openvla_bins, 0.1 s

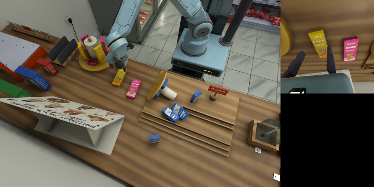R -88 -130 861, 8 45 89, 95 25 -21, 63. Base. Camera 1604, -7 -48 -87

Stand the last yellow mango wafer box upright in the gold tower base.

128 130 131 128 128 128 223 128 128 128
